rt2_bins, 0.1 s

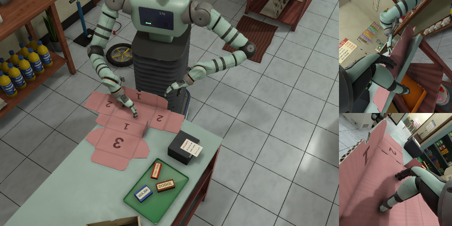R 514 -45 812, 1 2 -100, 46 89 2, 81, tips 14 -10 103, 18 87 105, 3 86 103. L 381 158 845, 23 -24 -94, -60 73 -33, 66, tips 13 0 105, 18 -79 105, 3 -79 105. Base. Camera 1463 382 2180, -58 -13 -80, -23 97 2

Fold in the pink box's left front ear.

0 128 128 128 128 128 128 0 128 128 128 128 128 128 128 128 128 137 130 128 129 129 128 31 128 128 128 128 128 128 128 128 128 128 128 128
